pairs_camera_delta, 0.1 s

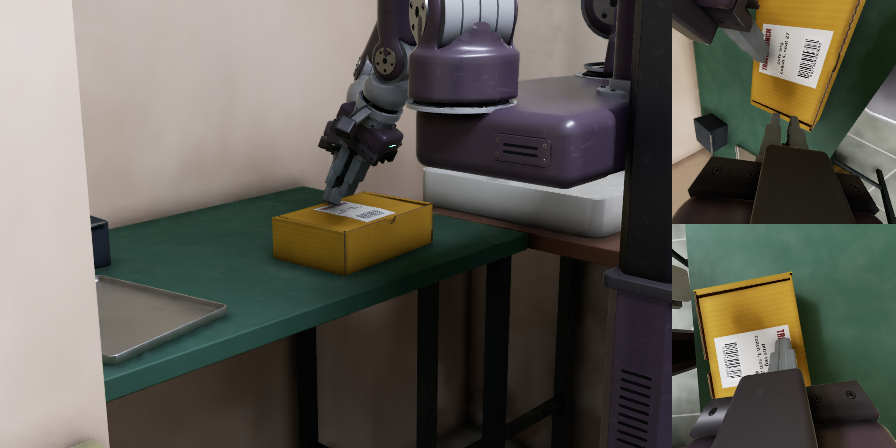R -6 -46 1563, -33 94 -9, -75 -21 62, 0. L 11 -61 1432, -36 76 54, 67 61 -42, 13. Base. Camera 443, -1 -97 -26

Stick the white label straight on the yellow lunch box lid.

R: position x=+0 y=+4 z=+1 rotation rx=+0.0 ry=+0.1 rz=-0.2 | L: position x=-31 y=+0 z=-36 rotation rx=-1.0 ry=+0.3 rz=-1.0 | base forward=+0 left=+0 turn_left=+0.0
